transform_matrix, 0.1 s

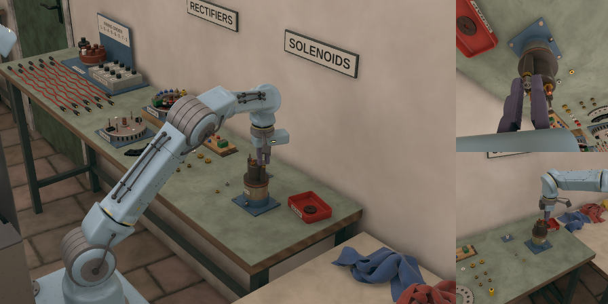R 651 58 167, 0 0 -100, -93 36 0, 11. Camera -399 -1164 1080, 53 70 -48, 79 -61 -1
matrix: -0.356 -0.934 -0.003 0.651 -0.934 0.356 0.002 0.058 -0.001 0.004 -1.000 0.167; gripper: 0.011

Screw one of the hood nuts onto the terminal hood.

matrix: -0.730 -0.684 -0.009 0.653 -0.684 0.730 -0.002 0.060 0.008 0.004 -1.000 0.166; gripper: 0.007
